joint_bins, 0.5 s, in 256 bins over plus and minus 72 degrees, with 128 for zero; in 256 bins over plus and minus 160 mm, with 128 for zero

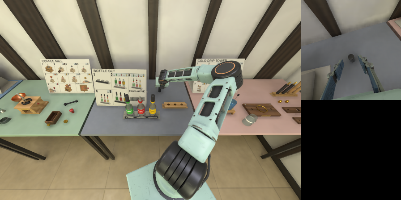R joints 63 70 61 99 67 -41 75, 659 -253 85, 55 -22 -81, -37 -93 -1, 56. Torso joints 376. Base. Camera -6 106 731, 63 -25 -74, -37 -93 0

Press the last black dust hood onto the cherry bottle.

123 135 124 118 125 130 128 95 128 128 128 128
